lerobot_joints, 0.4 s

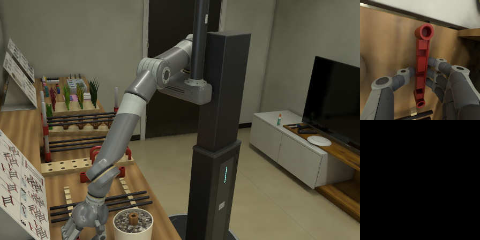R joints -104 90 2 47 -31 37 43, -86 738 31, 11 27 -96, 34 89 29, 25, tips 0 -25 176, 30 23 178, 0 23 178, -30 23 178. Torso joints 947. Base. Camera -872 1225 846, 59 -72 -36, -75 -65 6
{"j1.pos": -104.1, "j2.pos": 90.0, "j3.pos": 1.6, "j4.pos": 46.5, "j5.pos": -31.2, "j6.pos": 36.7, "j7.pos": 43.1, "grip.pos": 16, "thumb_x.pos": 0.0, "thumb_y.pos": -25.2, "thumb_z.pos": 175.7, "index_x.pos": 30.3, "index_y.pos": 23.2, "index_z.pos": 178.0, "middle_x.pos": 0.0, "middle_y.pos": 22.9, "middle_z.pos": 178.2, "ring_x.pos": -30.3, "ring_y.pos": 23.3, "ring_z.pos": 177.9, "t1.pos": 946.8, "forward.pos": 0.0, "left.pos": 0.0, "turn_left.pos": 0.0}

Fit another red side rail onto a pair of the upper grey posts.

{"j1.pos": -104.2, "j2.pos": 90.2, "j3.pos": 1.4, "j4.pos": 46.3, "j5.pos": -31.3, "j6.pos": 36.5, "j7.pos": 43.4, "grip.pos": 4, "thumb_x.pos": 0.0, "thumb_y.pos": -21.2, "thumb_z.pos": 174.9, "index_x.pos": 30.3, "index_y.pos": 20.6, "index_z.pos": 177.2, "middle_x.pos": 0.0, "middle_y.pos": 20.3, "middle_z.pos": 178.3, "ring_x.pos": -30.3, "ring_y.pos": 20.7, "ring_z.pos": 177.1, "t1.pos": 946.6, "forward.pos": 0.0, "left.pos": 0.0, "turn_left.pos": 0.0}
